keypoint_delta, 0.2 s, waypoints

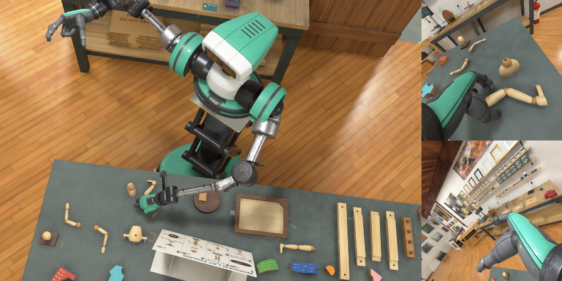R -356 1275 972, -13 18 -97, -99 -5 12, 96, tips 15 -12 123, 23 106 124, 6 106 125, -10 40 67, -22 39 60. L -80 2026 651, -3 98 17, 97 -1 23, 50, tips 15 -15 124, 24 -79 125, 7 -80 125, -10 -40 67, -21 -39 60. Base. Camera 2926, 9 90 44, 99 -11 0

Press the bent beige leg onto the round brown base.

R500500500t500500500i499500500m500500500r500500500l500500500 L500500500494500498505500501t500496500i500504500m500503500r499500499l500500500
